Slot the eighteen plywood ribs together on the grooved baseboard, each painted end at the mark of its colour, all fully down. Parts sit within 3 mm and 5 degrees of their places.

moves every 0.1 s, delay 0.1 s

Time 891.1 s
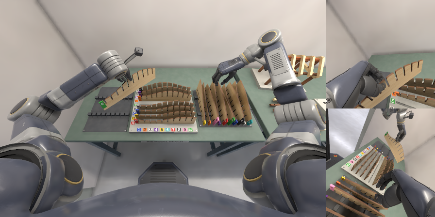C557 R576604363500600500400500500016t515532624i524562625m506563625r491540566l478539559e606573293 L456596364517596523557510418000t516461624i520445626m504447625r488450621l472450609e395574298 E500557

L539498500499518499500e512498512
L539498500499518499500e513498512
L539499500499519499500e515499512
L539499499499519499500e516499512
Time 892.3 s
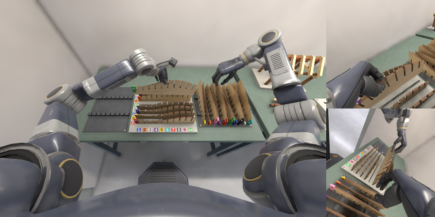C557 R576604363500600500400500500016t515532624i524562625m506563625r491540566l478539559e606573293 L502603365528596500487504401001t515462624i520445626m504447625r488449622l472450609e412576310 E500557

hold
hold
hold
hold
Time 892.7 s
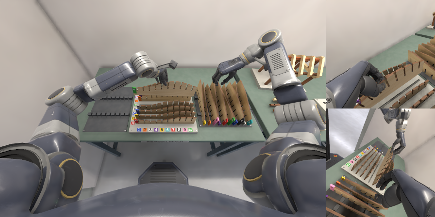C557 R576604363500600500400500500016t515532624i524562625m506563625r491540566l478539559e606573293 L502604365528596500487504401001t515462624i520445626m504447625r488449622l472450609e412576310 E500557

hold
L498499499
Lt499482493i500513495m500504498r500501500
hold
hold
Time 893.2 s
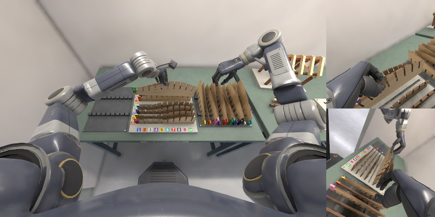C557 R576604363500600500400500500016t515532624i524562625m506563625r491540566l478539559e606573293 L502604365528596500487504401001t515462624i520445626m504447625r487449622l472450609e412576310 E500557

L499512496504500501500
L499526494507500502500
L500537495506500501500e498522489
L500542497i500512496m501504498r500503499e499521489
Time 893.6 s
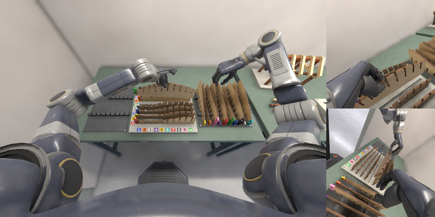C557 R576604363500600500400500500016t515532624i524562625m506563625r491540566l478539559e606573293 L502610364527596505487509401001t514462624i521445626m503447625r487448622l472450609e411580308 E500557

L500538498501500500500e501518491
L499528499e501514493
L499519499e501509495
L499513498
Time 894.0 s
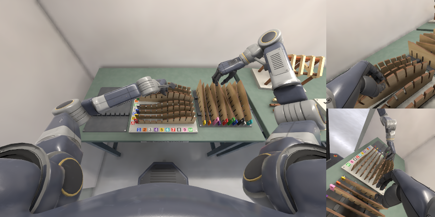C557 R576604363500600500400500500016t515532624i524562625m506563625r491540566l478539559e606573293 L502626364526596508487511402001t514462624i522446626m504447625r487448622l472450609e411588304 E500557

L499506498
L499503498500502500500
L499501499500503500500
L499501499501503500500
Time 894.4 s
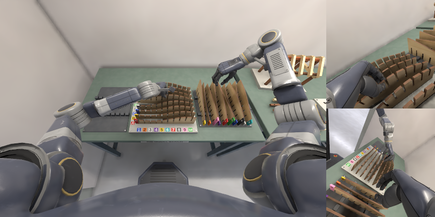C557 R576604363500600500400500500016t515532624i524562625m506563625r491540566l478539559e606573293 L502630363526596507485511402001t514462624i522446626m504447626r487448623l472450609e411590303 E500557

L499500499501503500500i499510496r501504498
L499500499500503500500
L499500499500500500500
L499500499500498500500
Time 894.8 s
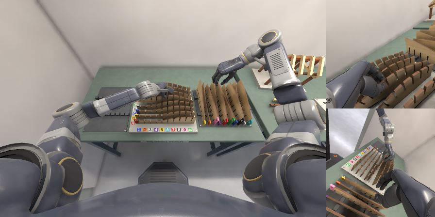C557 R576604363500600500400500500016t515532624i524562625m506563625r491540566l478539559e606573293 L502631363527596507481512402001t515462624i522446626m504447625r487448622l472450609e410590302 E500557

L500500498500498500500
hold
L499499499
hold
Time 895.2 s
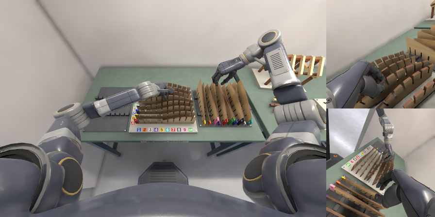C557 R576604363500600500400500500016t515532624i524562625m506563625r491540566l478539559e606573293 L502631363527596507484512402001t515462624i522446626m504447626r487448622l472450609e411591302 E500557

hold
L499494499
L499489499
L500486500499499500500
L500486501498499501500
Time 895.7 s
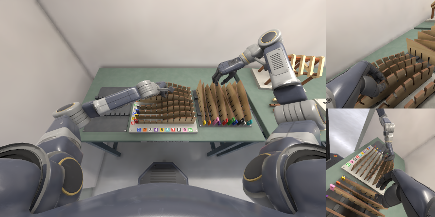C557 R576604363500600500400500500016t515532624i524562625m506563625r491540566l478539559e606573293 L502628364527596507484512402001t515462624i522446626m504447625r487449622l472450609e411589303 E500557

L500490500
Lt500482493e500495503
hold
hold
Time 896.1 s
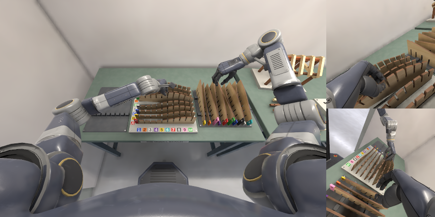C557 R576604363500600500400500500016t515532624i524562625m506563625r491540566l478539559e606573293 L502625364525597506484510402001t515462624i522446626m504447625r487449622l472450609e411587305 E500557

hold
L499500499501496500500
L499501498501493500500
L500504498501494500500
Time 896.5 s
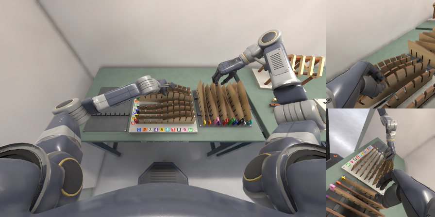C557 R576604363500600500400500500016t515532624i524562625m506563625r491540566l478539559e606574293 L502626364525597507487510401001t515462624i522446626m504447625r487449622l472450609e412587305 E500557

L500507498501496500500
L499508498
L499508498
L498506499500501500500
